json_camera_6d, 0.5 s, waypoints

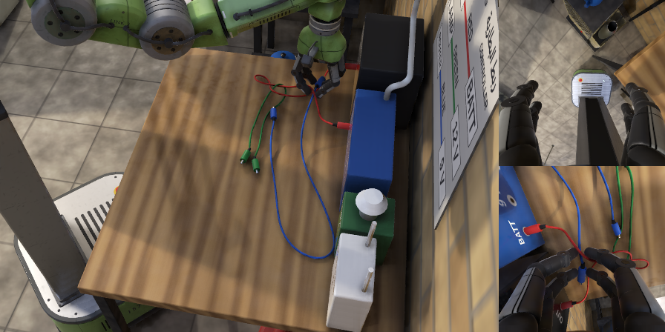R 143 -171 1192, -1 65 76, -91 -33 27, 8, tips 18 -12 146, 18 12 146, -18 14 147, -18 -14 147. L -246 -456 1350, 1 60 80, 56 66 -51, 126, tips 18 74 147, 18 -74 147, -18 -74 147, -18 74 147. Base. Camera 934, -1 -60 -80
{"right": {"position": [0.143, -0.171, 1.192], "rotation": [-0.424, 0.688, -0.589, -0.906, -0.327, 0.270], "gripper": 0.008, "thumb": [0.018, -0.012, 0.146], "index": [0.018, 0.012, 0.146], "middle": [-0.018, 0.014, 0.147], "ring": [-0.018, -0.014, 0.147]}, "left": {"position": [-0.246, -0.456, 1.350], "rotation": [0.832, -0.448, 0.328, 0.555, 0.658, -0.508], "gripper": 0.126, "thumb": [0.018, 0.074, 0.147], "index": [0.018, -0.074, 0.147], "middle": [-0.018, -0.074, 0.147], "ring": [-0.018, 0.074, 0.147]}, "base": [0.000, 0.000, 0.000]}

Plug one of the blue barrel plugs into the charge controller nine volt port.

{"right": {"position": [0.100, -0.112, 1.136], "rotation": [-0.893, 0.337, -0.300, -0.450, -0.707, 0.545], "gripper": 0.000, "thumb": [0.018, -0.013, 0.147], "index": [0.018, 0.006, 0.146], "middle": [-0.018, 0.013, 0.147], "ring": [-0.018, -0.013, 0.147]}, "left": {"position": [-0.245, -0.456, 1.349], "rotation": [0.832, -0.448, 0.328, 0.555, 0.658, -0.508], "gripper": 0.126, "thumb": [0.018, 0.074, 0.147], "index": [0.018, -0.074, 0.147], "middle": [-0.018, -0.074, 0.147], "ring": [-0.018, 0.074, 0.147]}, "base": [0.000, 0.000, 0.000]}
